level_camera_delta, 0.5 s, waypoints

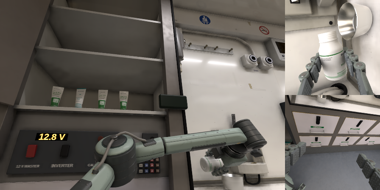R 399 -29 98, 15 60 78, 99 -8 -13, 116. L 274 53 603, -1 37 93, 12 92 -36, 50. Camera 140, 0 -36 93, 100 0 0

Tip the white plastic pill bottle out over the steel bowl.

R500500500 L507498504509508539491
